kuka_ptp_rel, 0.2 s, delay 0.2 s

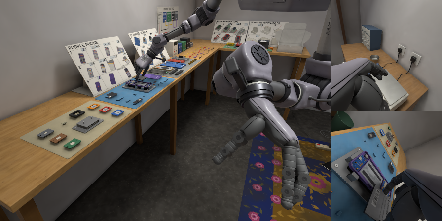R joints -21 57 85 92 -24 -80, 390 -591 52, 33 -29 -90, 75 66 6, 36, tips 15 11 125, 23 79 126, 5 45 64, -12 42 58, -28 39 53. L joints -9 3 116 -46 -91 126, 386 430 206, 60 28 -75, 47 -88 5, 96, tips 15 12 123, 26 -105 124, 5 -106 125, -16 -106 122, -40 -102 103. Torso joints 781. Base. Camera 587 612 457, -26 -84 -48, -95 30 -1

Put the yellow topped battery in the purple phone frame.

R: PTP_REL {A1 -0.75, A2 -4.12, A3 2.83, A4 -13.27, A5 0.51, A6 8.66}
R: GRIP(20.8)
